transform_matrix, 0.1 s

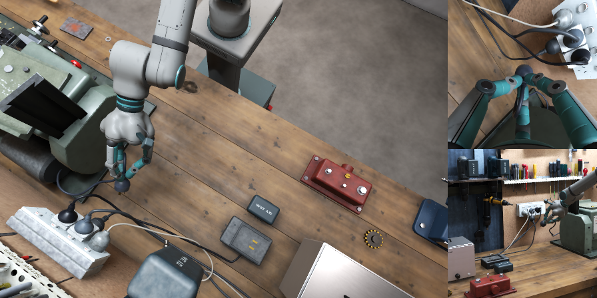R 110 -679 215, 17 -73 -66, -84 -46 29, 6, tips 0 -11 179, 12 8 182, -10 7 180. Camera 394 -645 867, -14 23 -96, 85 53 0
matrix: 0.513 -0.842 0.170 0.110 -0.508 -0.457 -0.731 -0.679 0.692 0.289 -0.661 0.215; gripper: 0.006; thumb: 0.000 -0.011 0.179; index: 0.012 0.008 0.182; middle: -0.010 0.007 0.180

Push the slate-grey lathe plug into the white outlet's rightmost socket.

matrix: 0.422 -0.891 0.166 0.100 -0.506 -0.384 -0.772 -0.681 0.752 0.242 -0.613 0.219; gripper: 0.000; thumb: 0.000 0.007 0.168; index: 0.002 -0.003 0.176; middle: 0.008 -0.003 0.168
